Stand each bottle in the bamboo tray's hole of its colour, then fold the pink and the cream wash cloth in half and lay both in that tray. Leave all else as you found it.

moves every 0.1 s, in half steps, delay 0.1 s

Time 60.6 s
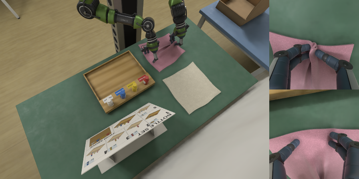C567 R529708402499600502449498586071t500456645i512545646m488542647e438637432 L576709432498600501557502418008t500510639i512484643m488485643e549631527

Rt500524495i500480498m500481497 Lt500492498i500510498
R500506500t500521495i500480497m500482497 Li500510498m500510498
Rt500516496i500481497m500484497 Lt500491497i500511497m500511497
Rt500512498i500483497m500486498 Lt500490496i500512497
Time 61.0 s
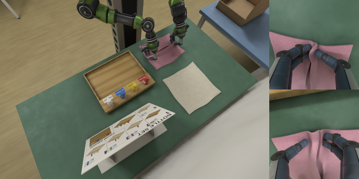C567 R529708402499600502449498586029t500481641i512529645m488525644e438637432 L576709432498600501557502418005t500509641i512486644m488486644e549631527

R501502497t500509498i500485497m500488498 L501504497m500511496
Rt500508499i500487498m500489498 Lt500489495i500512496m500512496
Rt500508498i500488497m500488497
Ri500487497
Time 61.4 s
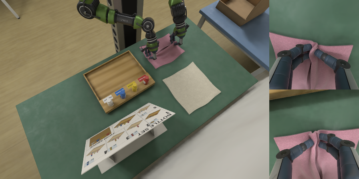C567 R529709402499600502449498586010t500491639i512519644m488516644e438637432 L576708432499600501557502418005t500509641i512487645m488487644e549631527

R501504497t500508497i500486496m500487496 Li500512496
hold
Rt500508497i500485495m500488496
hold
Rm500488496
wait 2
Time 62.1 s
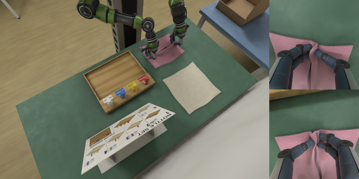C567 R529708402499600502449498586006t500493640i512518645m488514645e438637432 L576708432499600501557502418004t500509641i512487645m488487645e549631527

hold
Rt500509497
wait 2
Ri500484495m500487495
R501500497 L503500497
R501492497t500509496 L501492497
R503476497 L501476497
R503454497t500510496 L501454497t500488495i500512496m500512496
R500450500i500484494 L500450500
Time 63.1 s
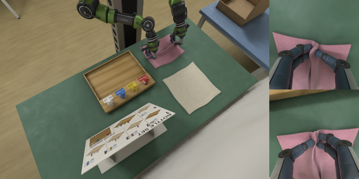C567 R530705401499600502449498586005t500493641i512517646m488512645e438637432 L576705432499600501557502418004t500509642i512488645m488488645e549631528

R498464501m500488496 L498464501i500512495
Lt500487494i500513495m500512495
Rt500511495 L500494500
R500498500t500512495i500484494 L500498500
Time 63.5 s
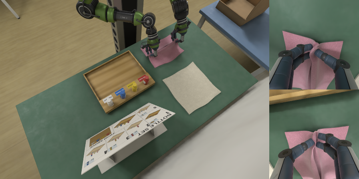C567 R529701402499600502449498586004t500492641i512516646m488510645e437636432 L576701432499600501557502418004t500509642i512488645m488488645e549630529

Rm500489495 Lm500513495
hold
Rm500488495
Lt500486494
L500502500
Rt500513494
Ri500484494
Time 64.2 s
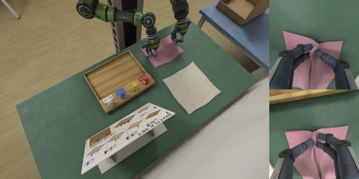C567 R530701402499600502449498586004t500492642i512516646m488510645e437636433 L576701432499600501557502418004t500509642i512488645m488488645e549630529

Li500514494
Lt500486493
Ri500483493
R498496501 L500496500
R498480501 L498478501
R498454501 L498452501
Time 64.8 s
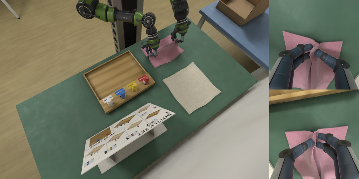C567 R530700402499600502449498586004t500492642i512516647m488510645e437636433 L576700432499600501557502418004t500509642i512488645m488488645e549630529

R500420500 L497418499
R498394495 L498392495
R491382476 L491380476500498500500
R480386452498502501500 L483384453
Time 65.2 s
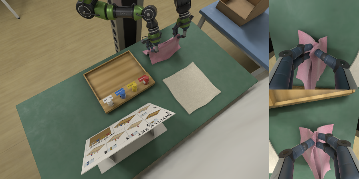C567 R529687401499600502449498586004t500492642i512516647m488510645e437636433 L576687431499600501557502418004t500509642i512488645m488488645e549630530

R469406422498506501500 L470406419499496498500
R459430396498508501500 L459430396501494497500
R453450378498508501500 L450450378499492498500
R451462375497508499500 L449462374499492498500
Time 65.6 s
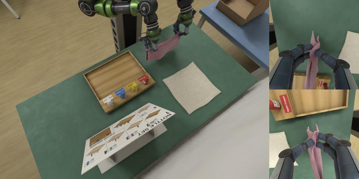C567 R523671386499600501452499588004t500492642i512516646m488510645e442637439 L570671415500600501560501420004t500509642i512488645m488488645e557637512

R454472391496508500500 L456470390499492498500
R463478416 L465476415
R478486451 L479486450
R488492479498502501500 L490492478
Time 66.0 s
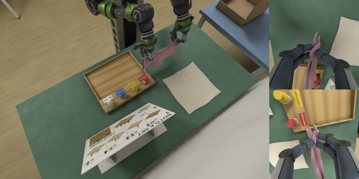C567 R517667370500600500455500589004t500492642i512516646m488510645e448638441 L564667400501600501562500422003t500509642i512489645m488488645e559640496

hold
R499498503 L499498503498500501500
hold
hold
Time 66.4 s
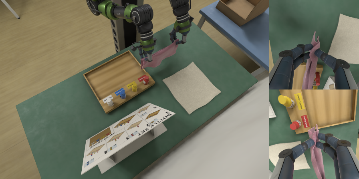C567 R517667369500600500455500589004t500492642i512516646m488510645e450639441 L563667398500600500562500422003t500509642i512489645m488488645e558641493

hold
hold
hold
B500499500
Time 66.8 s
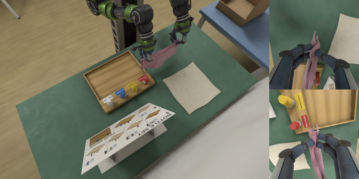C567 R517667369500600500455500589004t500492642i512516646m488510645e450639441 L563667398500600500562500422003t500509642i512489645m488488645e558640493

B500494500
B500484501
B501472501
B501461501
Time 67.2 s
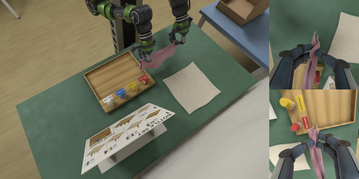C567 R515667367499600499455500589004t500492642i512516647m488510645e448639439 L561667397500600500563500422003t500509642i512489645m488488645e556640492

B501451502
B501443502
B501438502
B501435502
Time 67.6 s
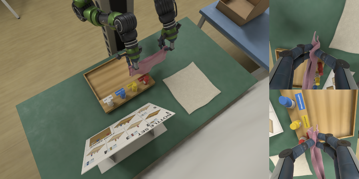C567 R493667353500600500455500589003t500493642i512515646m488510645e426638425 L540667383500600500563500422003t500509642i512489645m488488645e534641477

B501435503
Rt500512495m500487494 B501436503
B501440502
Lm500514494 B501445502
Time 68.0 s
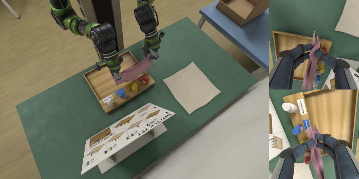C567 R472667338500600500454500589000t500494641i512510644m488511646e404639409 L518667368501600500564500423003t500509642i512489645m488488645e512640463

Rt500512494i500488495m500486494 B501453502
B500463502
B500474501
B500486500
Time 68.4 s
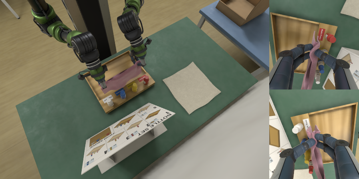C567 R459667329500600500454500589000t500494642i512510645m488511646e393639401 L505667360501600500564500423003t500509642i512489645m488488645e500640455

hold
hold
hold
hold
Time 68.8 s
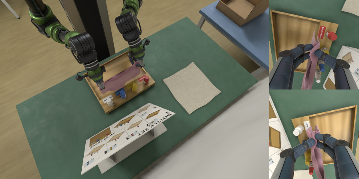C567 R459667329499600500454500589000t500494642i512510645m488511646e390639399 L504667359500600500564500423003t500509642i512489645m488488645e497640454

hold
hold
hold
hold
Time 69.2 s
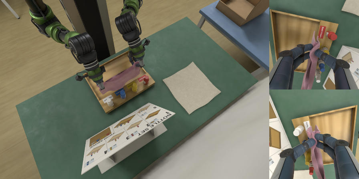C567 R458667328500600500454500589000t500494642i512510645m488511646e390639400 L504667359500600500564500423003t500509642i512489645m488488645e498640453

hold
hold
hold
hold
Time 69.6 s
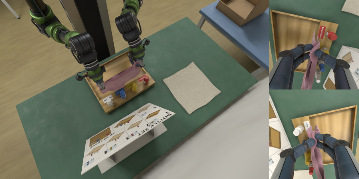C567 R458667329499600500454500589000t500494642i512510645m488511646e390639400 L504667359500600500564500423003t500509642i512489645m488488645e498640453

hold
R502516504 L501516506
R502534510 L503536512
R501560522 L500560524
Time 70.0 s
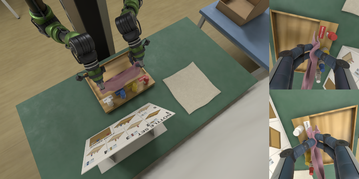C567 R458669329499600500454500589000t500494642i512510645m488511646e389638400 L504669359500600500564500423003t500509642i512489645m488488645e498640455

R493572534497500497500 L494574535497500499500
R480572548 L480574550495500498500
R465564561493500494500 L465566561494500496500
R457558567493500494500 L458558569491500495500
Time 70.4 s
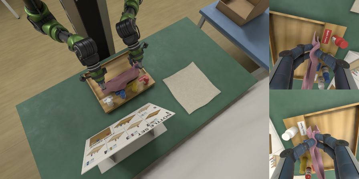C567 R457679334500600499454501589000t500494642i512510645m488511646e384637403 L503680365501600499564499423003t500509642i512489645m488488645e498639462

R455556568491498493500 L455556568489500494500
R455556568490498491500 L455556568489500494500
R457556567488498492500 L457556567489500494500
R458556564490500491500 L460556563491500493500
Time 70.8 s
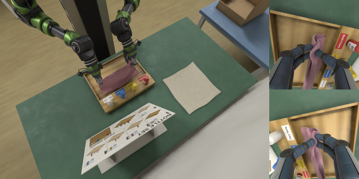C567 R450689345504600493454508588000t500494642i512510645m488510646e369630410 L495689376505600493564492423003t500509642i512489645m488488645e504636475

R461554561491500493500 L463554560491500493500
R461552556491500493500 L463552555491500493500
R464550553491500493500 L466550552491500495500
R471542543493500494500 L471542543492500497500
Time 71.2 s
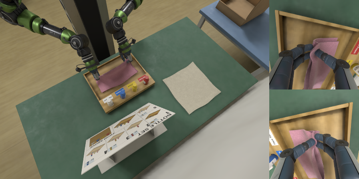C567 R442699356508599487454516587000t500494642i512509645m488510646e350622401 L488699387509599487563484424003t500509643i512489645m488489645e518633479

R479532533495500493500 L478532534495500498500i500513495
R488520518497500497500 L487518521
L496510511499500498500t500485493
hold
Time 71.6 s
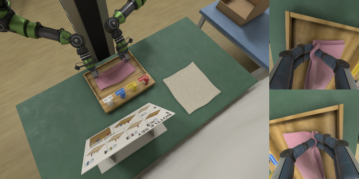C567 R440703360511598484454519587000t500494642i512509645m488510646e346620390 L485703391511598484563481425003t500509643i512489645m488489645e523632477

R499500503 L500500500500500500500
hold
hold
hold
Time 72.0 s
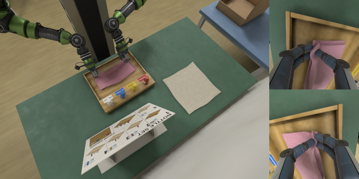C567 R440703360510598484454519587000t500494642i512509645m488510646e346620389 L485703391511598484563481425003t500510643i512489645m488489645e523632477

hold
hold
R502500499 L501500502
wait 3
R499498503t500512494 L499498503t500485493m500513495
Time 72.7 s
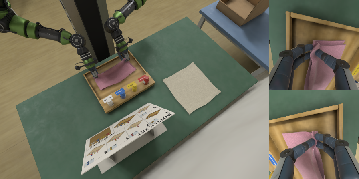C567 R440704360510598484454519587000t500494642i512509645m488510646e346620389 L485704391511598484563481425003t500510643i512489645m488489645e523632477

R498496505t500500499i500500499m500498498 L497496503t500497498i500502499m500502499
R496494506t500477504i500521503m500519502 L496494506t500520503i500481502m500481502
R496492506t500461504i500528503m500527502 L494492507t500535503i500468502m500468502
R495490509t500464503i500532502m500532501 L495490509t500534502m500470501
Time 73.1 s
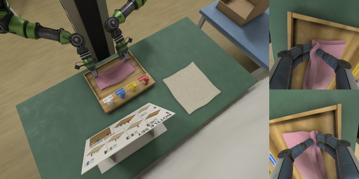C567 R439703361510598484454519587032t500475646i512524647m488524647e346620387 L485703392511598484563481425035t500526646i512475647m488474647e524632477

R493488509t500478500i500522500 L493488509i500479499m500480499
R494486511i500512499m500512499 L493486509i500490499
R493482509 L493482509i500493499
R495470509i500506499 L495468509i500492500m500495500
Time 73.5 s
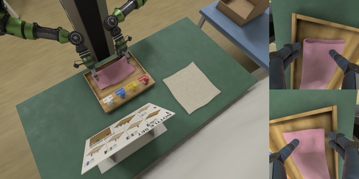C567 R438701362510598484454519587072t500454646i512542647m488544647e345619384 L484701393511598484563481425071t500546646i512459647m488457647e525632476

R499454503503500501500i500505499 L499454503503500501500i500493500m500497500
R517438484503500503500i500502500 L517438484i500497500m500499500
R536430462504500505500 L538430462503502503500i500501500
R559434439506498504500i500499500 L559434439506502504500
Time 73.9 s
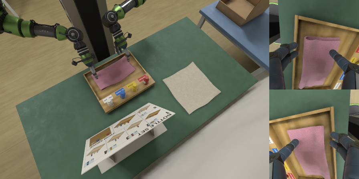C567 R440692361509599486454517587076t500453646i512547647m488545647e344618390 L486692391510598486563483424077t500547645i512452647m488454647e524631479

R574444420506496504500 L576446423507504506500
R584456407506496504500 L585458410507504506500
R587464399506496504500 L591466404506504504500
R587468399507496506500 L594468400505502502500
